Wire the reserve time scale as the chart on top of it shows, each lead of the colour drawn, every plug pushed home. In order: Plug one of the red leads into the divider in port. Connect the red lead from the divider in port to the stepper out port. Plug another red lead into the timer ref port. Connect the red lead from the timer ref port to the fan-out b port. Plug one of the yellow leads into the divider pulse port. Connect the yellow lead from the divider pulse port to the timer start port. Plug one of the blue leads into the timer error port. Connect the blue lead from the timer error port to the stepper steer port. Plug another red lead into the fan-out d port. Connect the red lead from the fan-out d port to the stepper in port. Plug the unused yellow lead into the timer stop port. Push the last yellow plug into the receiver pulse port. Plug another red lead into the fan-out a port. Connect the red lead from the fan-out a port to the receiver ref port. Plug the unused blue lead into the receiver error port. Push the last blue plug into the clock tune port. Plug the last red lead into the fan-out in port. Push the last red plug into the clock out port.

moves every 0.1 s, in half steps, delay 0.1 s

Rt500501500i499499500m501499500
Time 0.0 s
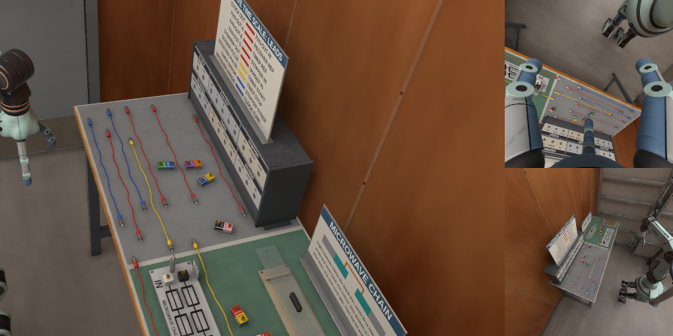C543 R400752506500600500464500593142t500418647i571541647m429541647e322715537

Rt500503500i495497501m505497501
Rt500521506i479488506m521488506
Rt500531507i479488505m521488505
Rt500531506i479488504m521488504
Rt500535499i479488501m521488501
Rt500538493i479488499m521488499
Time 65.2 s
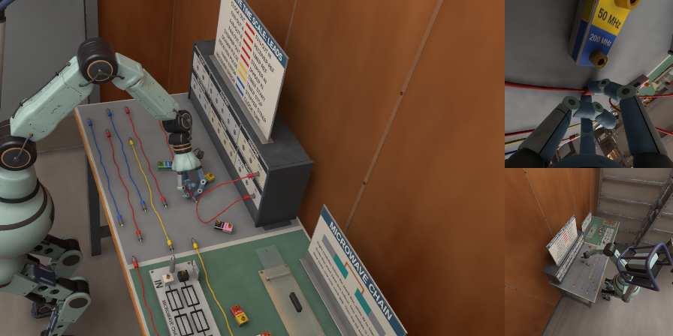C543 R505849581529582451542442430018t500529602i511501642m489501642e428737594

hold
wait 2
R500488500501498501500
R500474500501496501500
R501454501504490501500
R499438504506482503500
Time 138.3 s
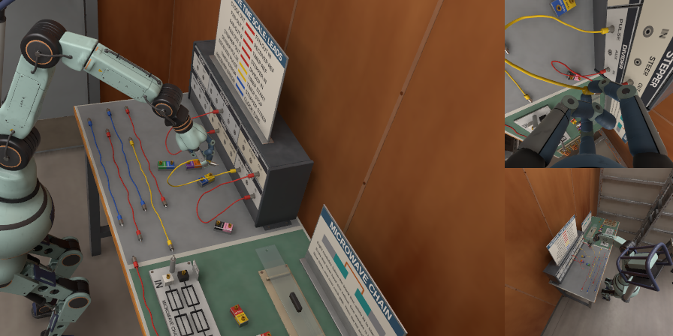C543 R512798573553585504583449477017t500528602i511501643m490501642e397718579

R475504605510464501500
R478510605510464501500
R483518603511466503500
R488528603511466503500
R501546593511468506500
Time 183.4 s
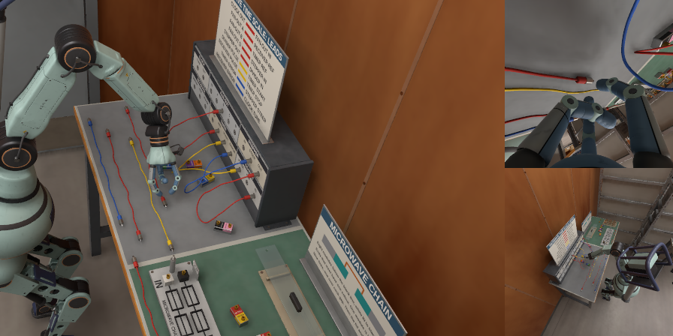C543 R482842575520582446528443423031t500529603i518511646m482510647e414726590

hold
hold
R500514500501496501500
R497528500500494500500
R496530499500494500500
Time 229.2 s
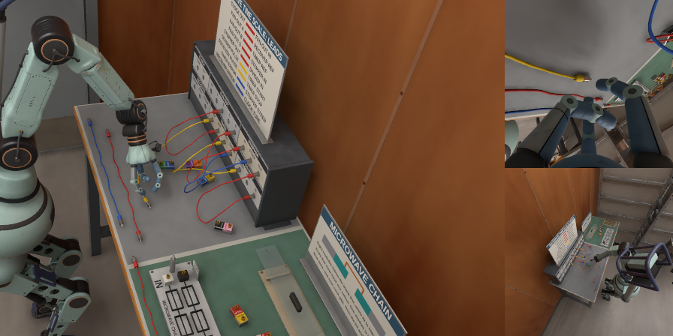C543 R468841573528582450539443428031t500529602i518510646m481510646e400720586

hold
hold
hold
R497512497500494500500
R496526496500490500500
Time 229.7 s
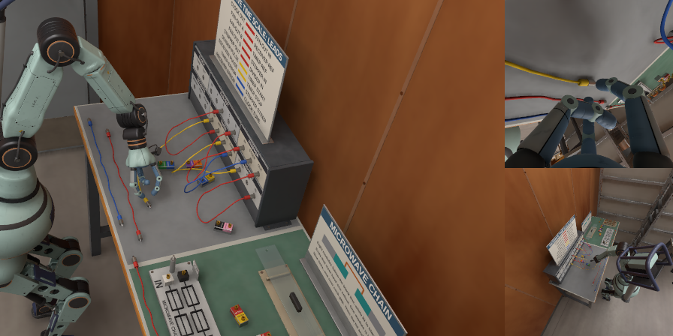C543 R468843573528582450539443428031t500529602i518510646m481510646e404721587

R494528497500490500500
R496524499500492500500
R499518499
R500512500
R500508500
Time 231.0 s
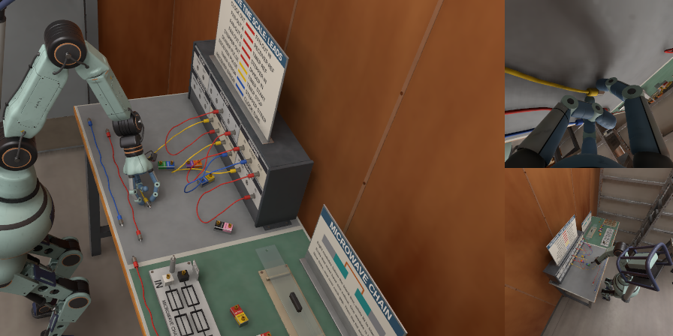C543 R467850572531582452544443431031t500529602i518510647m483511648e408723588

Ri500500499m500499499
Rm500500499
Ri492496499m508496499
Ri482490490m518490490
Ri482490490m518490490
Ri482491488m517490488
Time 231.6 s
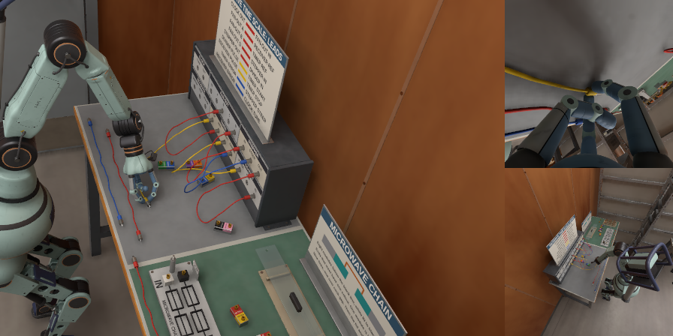C543 R467850572531582452544443431020t500529602i512505644m489505644e408723588

Ri481494488m518493488
Ri480497488m519495488
Rt500500499i481498489m519497489
hold
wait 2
R500488500
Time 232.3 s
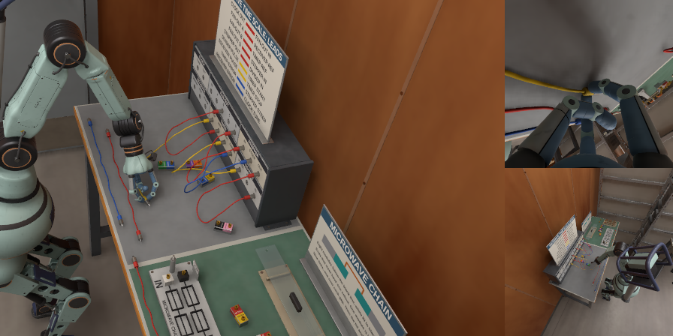C543 R467850572531582452544443431018t500529601i511501642m489502643e407723588

R500474503501498499500
R500454506504494496500
R500434508504488493500
R502416521507482490500
R505406538508476489500
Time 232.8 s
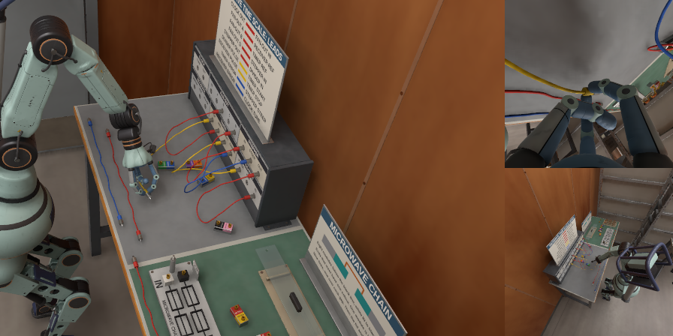C543 R467840573536582455546443432018t500529601i511501642m489502643e397718584

R506410554508470489500
R509418568507466490500
R511434578506464494500
R514446586504462496500
R515458590501462499500
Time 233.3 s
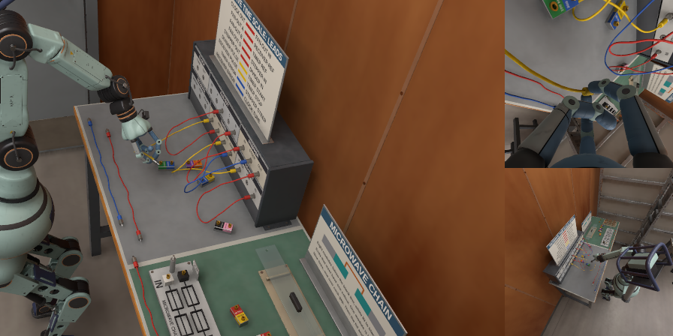C543 R470817589553580474559442443018t500529601i511501642m489502643e375714575

R515468596501460501500
R516476597500460503500
R515482599500462503500
R516488603499462504500
R518492604497460503500
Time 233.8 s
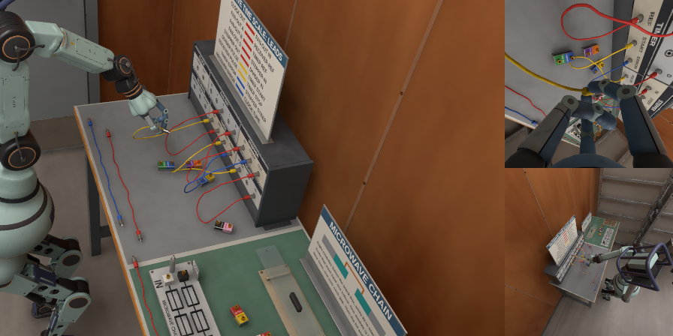C543 R474808616559581494575443468018t500529601i511501642m489502643e378714575

R521494607497460503500
R521498607497462503500
R524502607496464501500
R526510607497466500500
R532522604496466501500
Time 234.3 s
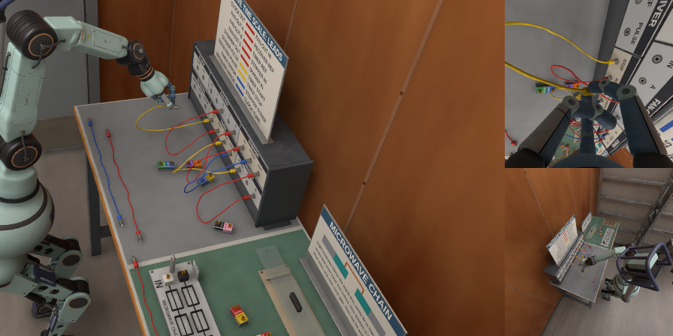C543 R480807645555583511583444499018t500529601i511501642m489502643e389716584

R539536594493468501500
R546560570492474503500
R551578545489478506500
R550570526490484504500
R541552518493490501500
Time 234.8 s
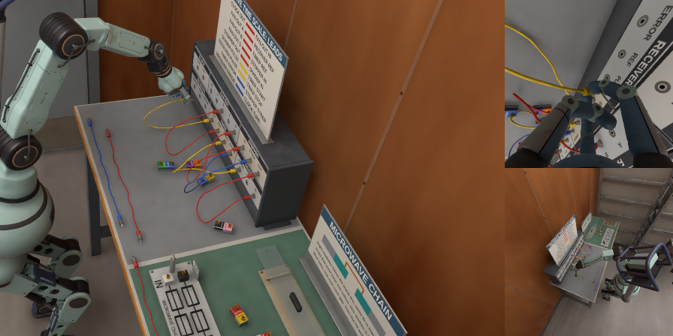C543 R491819667548586518582448525018t500529601i511501642m489502643e406725601

R531532511497494500500
R524516507
R513506504
hold
hold
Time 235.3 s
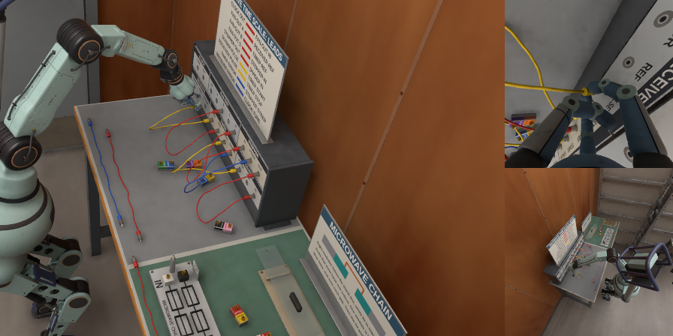C543 R499826671546587518581450531018t500529601i511501642m489502643e413732607

hold
R506502503501500496500
R511502506503500491500
R513500507
R513498507
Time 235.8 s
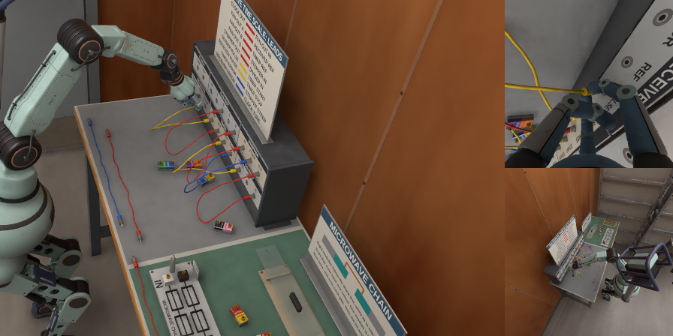C543 R500827671549585519579447531018t500529601i511501642m489502643e414732607

R511500506
R511500506
R514500506
R514500506
R513502504
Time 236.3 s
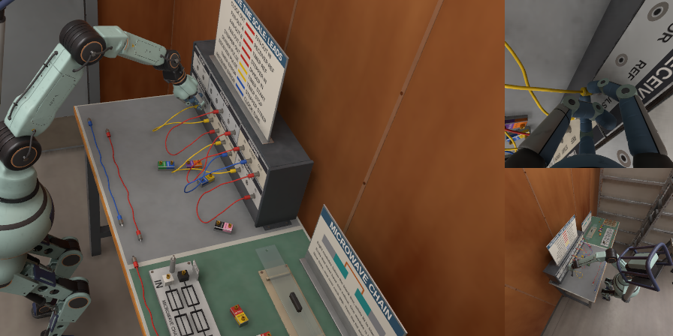C543 R503826673550585519579447531018t500529601i510499641m488499642e415733609

hold
hold
hold
hold
R510504504
R511504506
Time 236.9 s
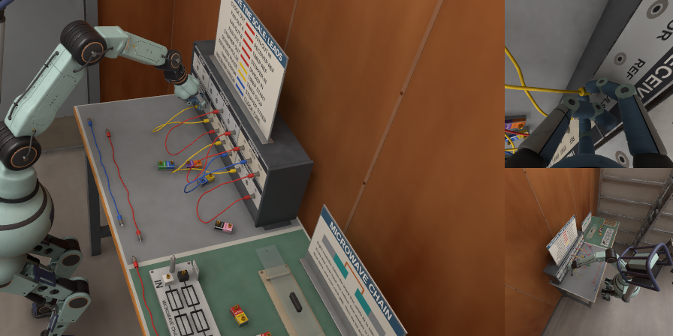C543 R503826673550585519579447530018t500528601i510497640m488497641e416734609

R514504506
R516504507
R516504507
R516504507500500500500
R517504506
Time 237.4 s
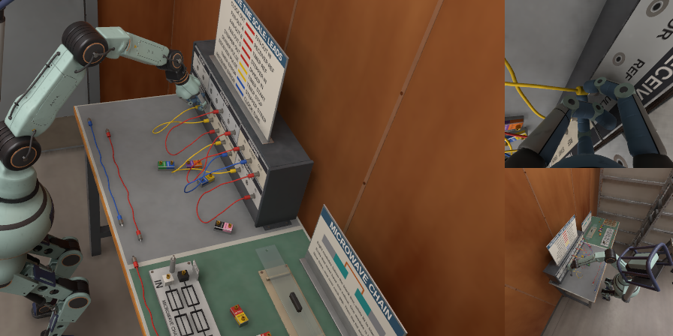C543 R505827674549585519579447531020t500529601i510494639m488495640e417735610

R517502506
R514500506
R513500504
R514502506t500500501
R511502506t500499500
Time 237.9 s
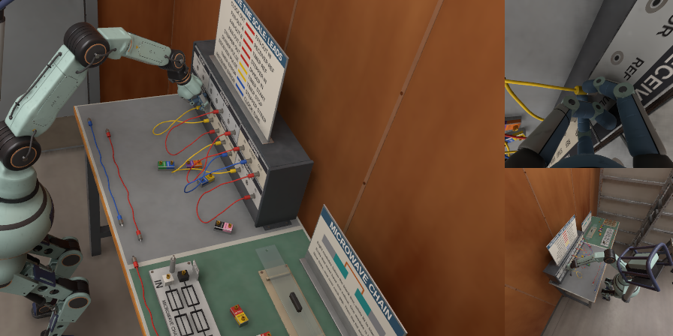C543 R506827674549585519579447531020t500528601i510492638m488494640e418736610

R504502501t500499499
R494504497
R489504494
R487504493i482504492m520501490
hold
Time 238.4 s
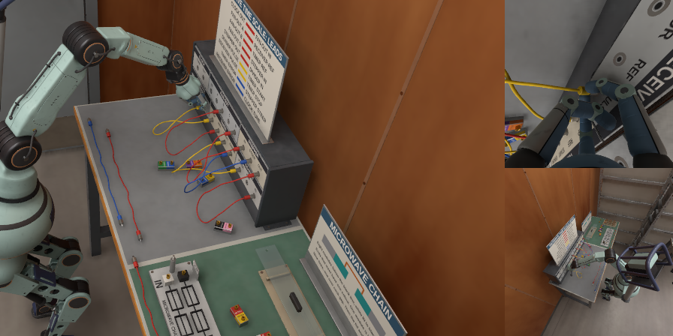C543 R504827673550585519579447530017t500528600i510498641m488500642e416735610

R496502499
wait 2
Rt500501502i502503500m501501498
Rt500501500i508505499m492505499
R499500499t500500499i509505499m491505499
Ri509504498m491504498
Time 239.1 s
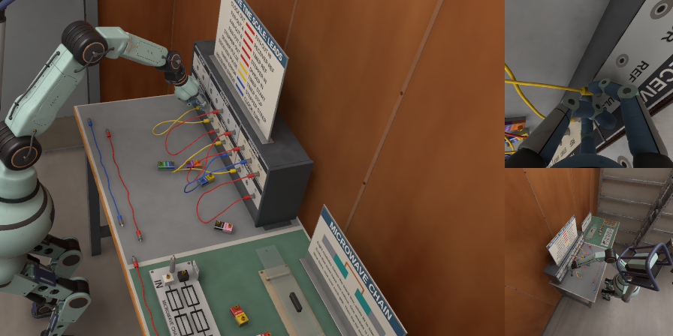C543 R503828673550585519579447531020t500528602i512502641m487504642e416734609

Ri508506503m494504502
Rt500500501i502505505m499503504
Ri497503504m503502504
Rt500500502i497502503m504501503
Ri498501502
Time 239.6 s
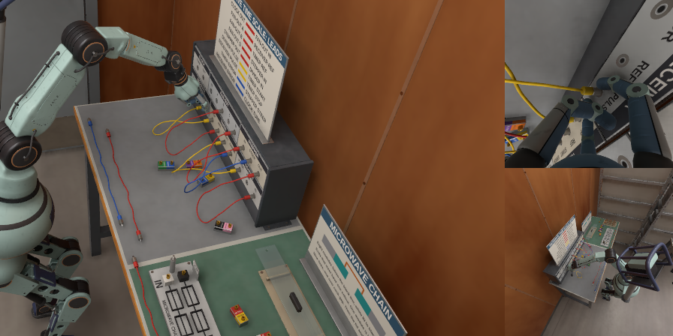C543 R503827673550585519579447531033t500528601i520510644m479510645e416734609

Rt500500501
hold
hold
R491486497
R482474493499498501500
R467470485497490503500
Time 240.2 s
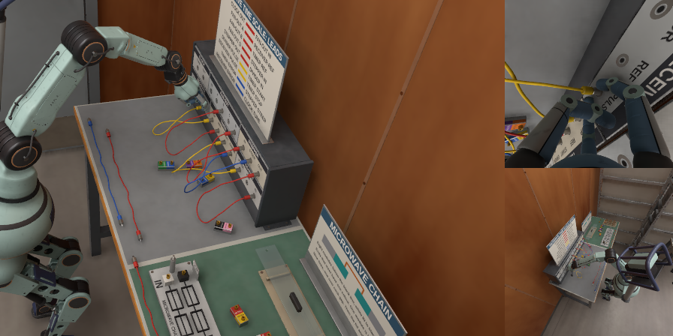C543 R503826673550585519579447531031t500528602i519511646m482510647e415733609

R457474481493480504500
R452484478489472506500
R450496479489468509500
R452504481487466510500
R450506479489466509500
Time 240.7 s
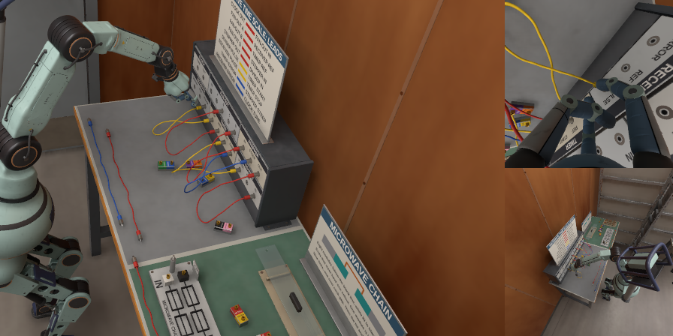C543 R491821668542588522573453549031t500528602i519511646m482510647e408727602

R450508479492466509500
R452508478493466510500
R452508478493466510500
R449510478494464509500
R449510478497464509500
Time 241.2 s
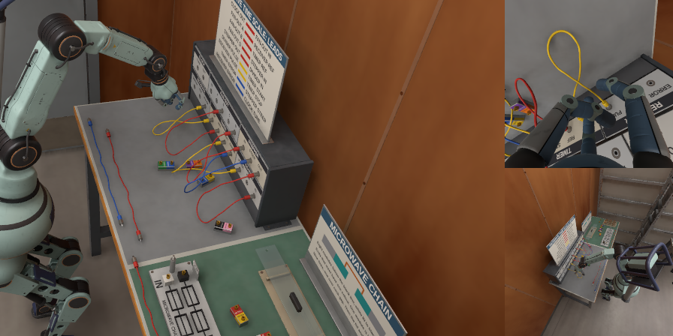C543 R477823662527593526556463574031t500528602i519511646m482510647e403723596

R449510478497464509500
R449510478499462507500
R447512479501462507500
R446512478504464507500
R447514476506464506500
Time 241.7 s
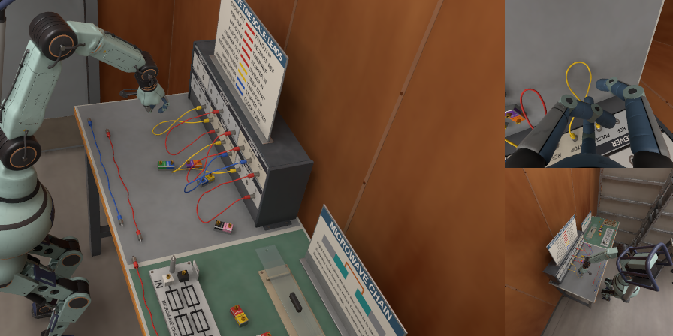C543 R462826657511594532530466589031t500528602i519511646m482510647e399720591

R447514476507464504500
R443514475510464504500
R443516475511466503500
R442518476511466503500
R440520475513466501500
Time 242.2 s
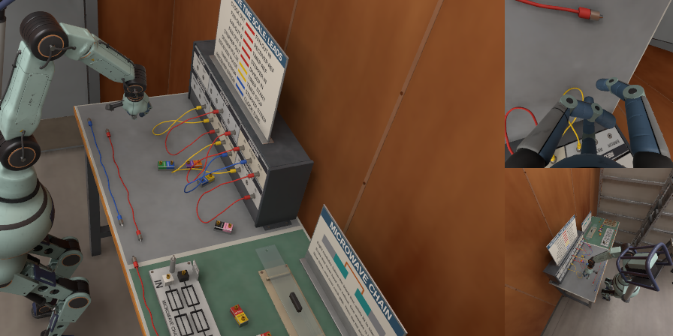C543 R447830651496591541501459591031t500528602i519511646m482510647e394718587

R439524474516466501500
R438532472518468501500
R440538475518470501500
R456540482514476500500
R474538489510486501500
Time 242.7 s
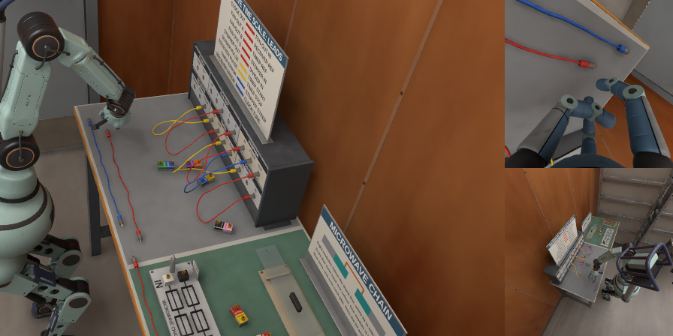C543 R430838644483584551475446580031t500528602i519511646m482510647e394717585

R489524494504494501500
hold
hold
hold
R501514501
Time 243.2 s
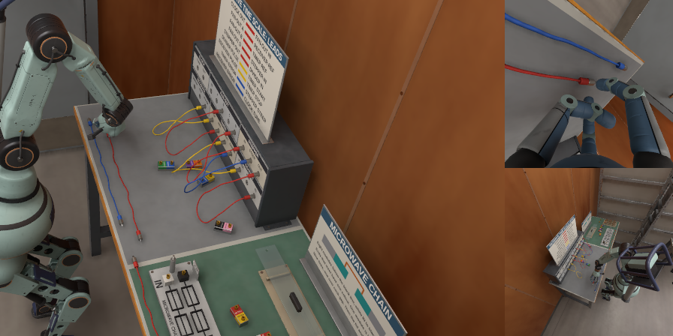C543 R426843643479582553470443576031t500528602i519511646m482510647e398719587

R503528503
R501530501
R501524501
R500518500
R500512500
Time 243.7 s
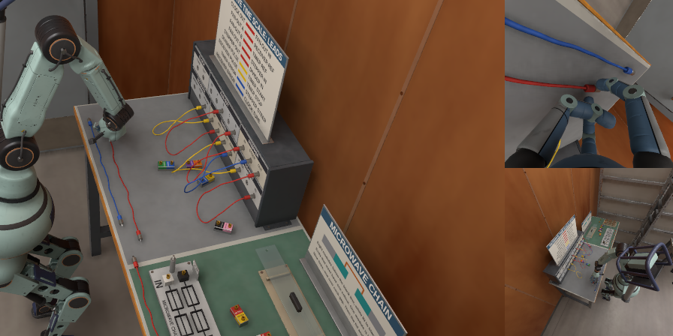C543 R426849644479582553470443576031t500528602i519511646m482510647e403721590

hold
R500502500
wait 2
R499502501
R499504501
hold
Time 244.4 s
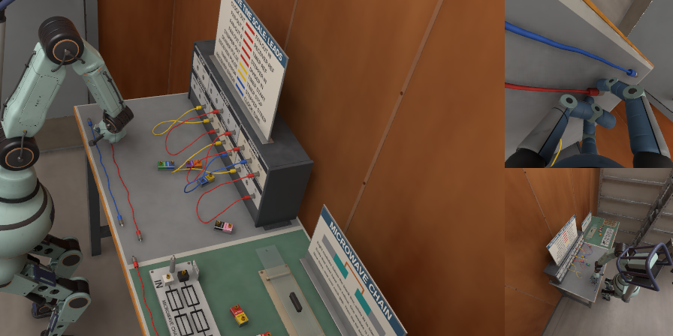C543 R426850644479582553470443576031t500528602i519511646m482511646e405722591

Rm499499501
Ri499499500m499498501
Ri499499501
Rm499497501
R500500500
R500498500i500499500m498496501
Rm498496500
Ri500500499m499497499
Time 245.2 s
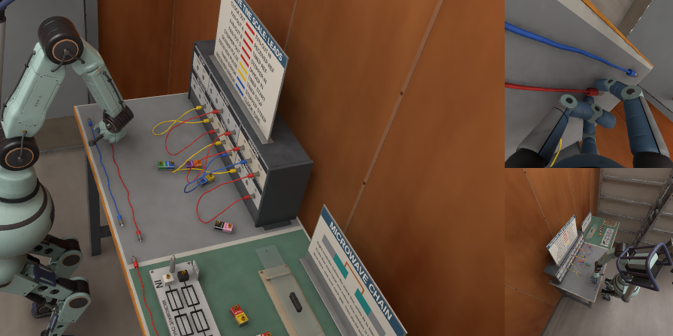C543 R426850644479582553470443576030t500528602i518510647m482510647e404722590

Rm499499498
Rm500500498
R500500500i491495500m499502499
Ri482490490m512495498
Ri482490490m518491490
Ri483490488m518491490
Ri483493487m519492489
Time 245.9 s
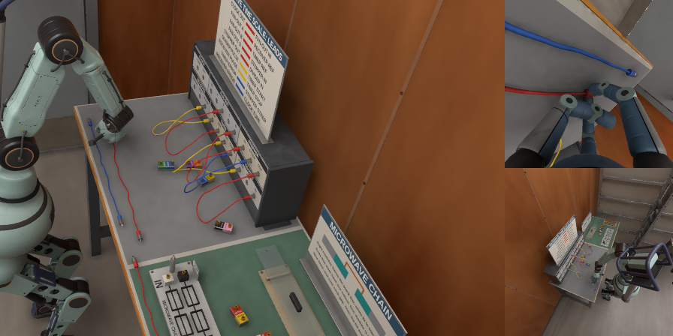C543 R426850643479582553470443576019t500528602i508502642m485507645e404722590

Ri482495488m519495489
Ri482496488m520497489
Rt500500498
hold
hold
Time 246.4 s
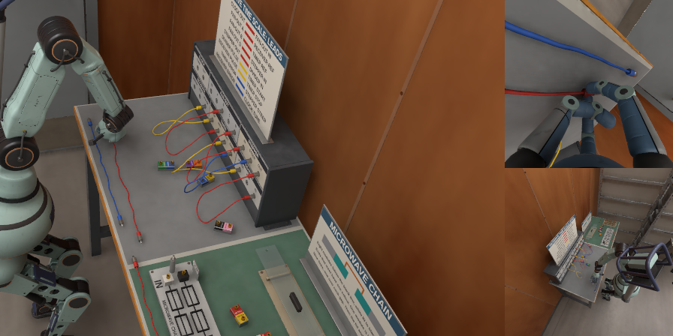C543 R426850644479582553470443576017t500528602i508499641m488505643e404722590

hold
hold
hold
hold
hold
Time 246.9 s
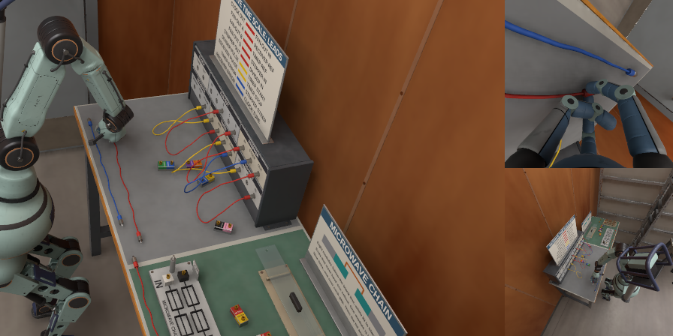C543 R426849644479582553470443576017t500528600i509498641m488506643e404722590

hold
Rt500500502i486498492m514497492
Rt500500499i509505500m492505498
Rt500500499i508505499
Ri508505499m491504498
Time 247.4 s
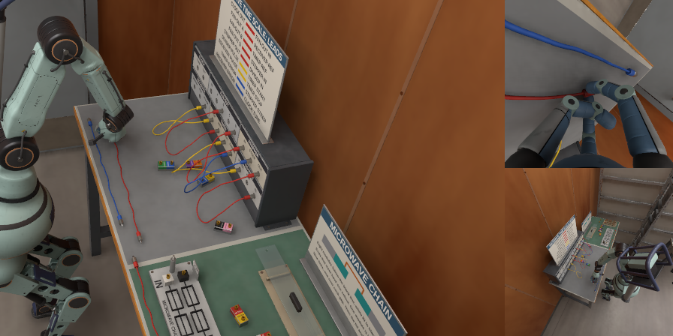C543 R426850643479582553470443576018t500528601i509499641m488507642e404722590

Ri512509503m491504502
Rt500500501i506507505m498501504
Ri501505504m503499503
Rt500500502i497502503m505498503
Ri497501502m503499503
